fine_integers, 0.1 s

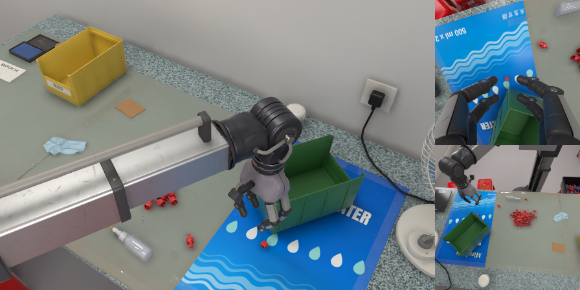R 421 676 160, -1 -5 -100, -97 23 0, 32, tips 18 -24 146, 18 24 147, -18 24 147, -18 -24 147. Camera 630 196 899, -38 58 -72, 84 55 0
42085,67649,16004,19266,-24296,479,3164,1842,-2402,14641,1842,2362,14663,-1842,2384,14677,-1842,-2361,14663

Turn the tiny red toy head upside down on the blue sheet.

42084,67645,13205,19249,-24275,510,3139,1842,-2379,14636,1842,2342,14684,-1842,2419,14685,-1842,-2341,14684
